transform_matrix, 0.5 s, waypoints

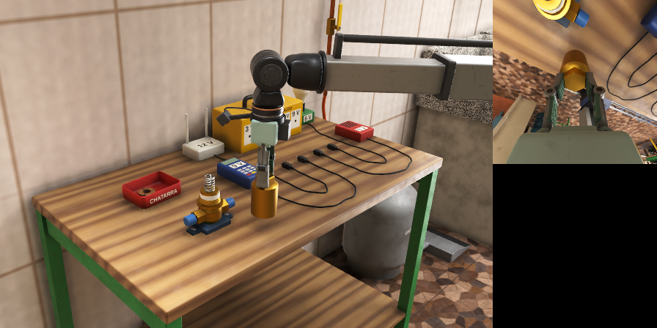R 629 682 122, 0 0 -100, 51 -86 0, 35. Camera -34 1407 602, 64 -64 -42, -70 -71 2
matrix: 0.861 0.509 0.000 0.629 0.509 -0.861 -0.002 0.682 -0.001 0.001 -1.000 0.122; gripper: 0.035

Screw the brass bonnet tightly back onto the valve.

matrix: 0.816 0.579 0.000 0.670 0.579 -0.816 -0.002 0.723 -0.001 0.001 -1.000 0.211; gripper: 0.001
